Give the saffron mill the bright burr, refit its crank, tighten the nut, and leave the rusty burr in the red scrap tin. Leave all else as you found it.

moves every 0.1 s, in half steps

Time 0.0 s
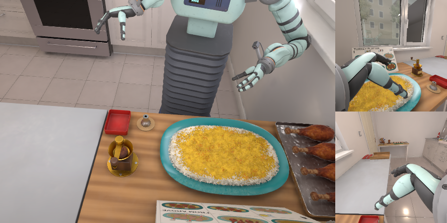C548 R457602427472566430406498535081t513490603i518589604m503590605e447524470 L572629403418556487511538592081t513510603i518411604m503411605e663628480

R500498503 L500498503
R500504503e509498497 L500504503
R501518501e547480488 L499516501e500516497
R501534499e598464480 L500534500e501530496
R500550494503500500500e582494476 L503546500e501540499
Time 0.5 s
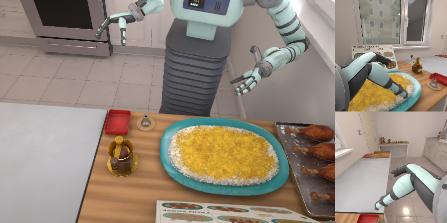C548 R457609427473566430406498535081t513490603i518589604m503590605e458520467 L572635403419557487511537592081t513510603i518411604m503411605e663632480

R499564493506502500500e530540471 L503552500e500544500
R496562493506502497500e500554475 L499544501500500500500e501542499
R493556496506500497500e495552480 L494538503e501540499
R496552499504500499500e493550482 L496532504e501538499
R499546499504500499500e493548484 L500526506e503538497
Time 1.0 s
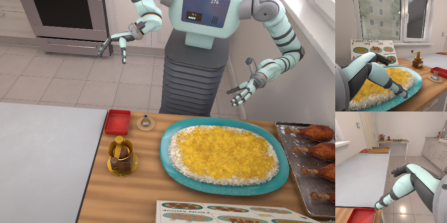C548 R457626425473570434407497535081t513490603i518589604m503590605e461533460 L572648403419557487511537592081t513510603i518411604m503411605e663643479

R500532497e492536494 L501516504e503536494
L500502503
hold
hold
hold
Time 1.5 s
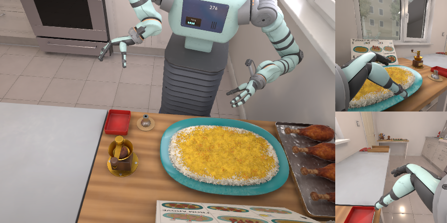C548 R457629424473571435407497535081t513490603i518589604m503590605e460537460 L572649403418556487511537592081t513510603i518411604m503411605e663648479

hold
R499500501 B500499500
B502493502
B506483506
B509472510
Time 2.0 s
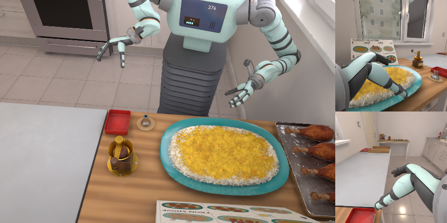C548 R454629423474571434406497534081t513490603i518589604m503590605e456538459 L569649403418556486509537592081t513510603i518411604m503411605e660648479

L489496500499500499500 B512463513
L490496501 B515455516
B517447518
B518443520
B519440521
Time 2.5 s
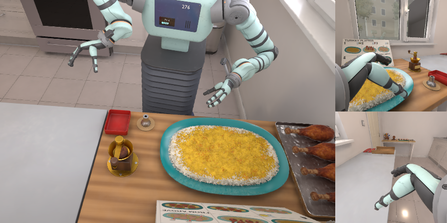C548 R432629415478571433404497529081t513490603i518589604m503590605e432538450 L549649401420556481504538592081t513510603i518411604m503411605e634648484

B520439522
B520439521
B519441520
B518446519
B516453517
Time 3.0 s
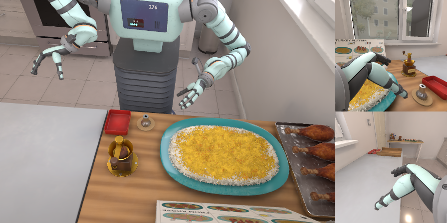C548 R403630401484571431402498520081t513490603i518589604m503590605e403538437 L520649398422557474496538593081t513510603i518411604m503411605e602647487

B513460514
B510469511
B507478507
B503489504
hold
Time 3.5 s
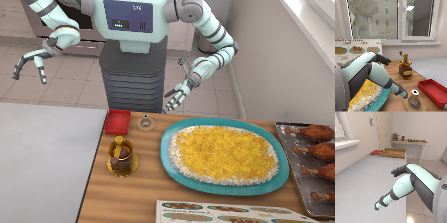C548 R393630395486571431402498517081t513490603i518589604m503590605e390537431 L510649396423557471493538592081t513510603i518411604m503411605e587647488

hold
hold
hold
hold
hold
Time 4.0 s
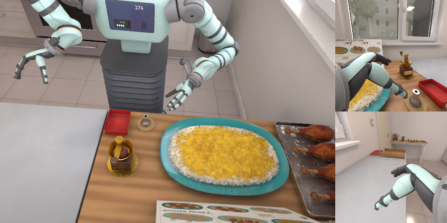C548 R394629395486571431402497517081t513490603i518589604m503590605e390538431 L511649396423556471493538592081t513510603i518411604m503411605e587647488

hold
hold
hold
R501500501
R511506497499498493500
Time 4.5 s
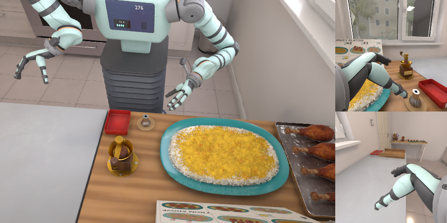C548 R395630395487571431401498517081t513490603i518589604m503590605e391538430 L511649396422556471493538592081t513510603i518411604m503411605e587647488

R530514490496498484500e492518486
R550524485495498477500e492532474
R570532480493496467500e489544469
R589538477491498456500e482554464
R606536477489502443500e475566463
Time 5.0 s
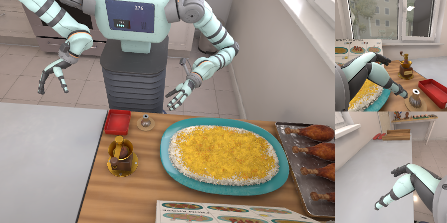C548 R414638389509567426406529515081t513490603i518589604m503590605e389547423 L511649396423556471493538592081t513510603i518411604m503411605e587648488

R616530479489506435500e469578463
R622518476490512426500e466590466
R619506473491520419500e461600471
R606488469494530414500e452604482
R582474461498542409500e449606494
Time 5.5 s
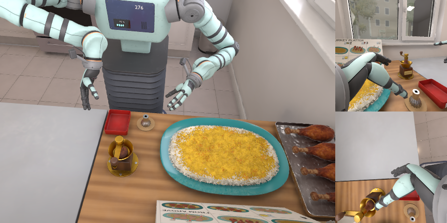C548 R444641382532546417446580524081t513490603i518589604m503590605e381571415 L511649396423556471493538592081t513510603i518411604m503411605e587647488

R550466457507556407500e448604506
R512466458518572407500e440604519
R475470463532588404500e436596535
R448478475546598404500e434584547
R435478488555598410500e436568554
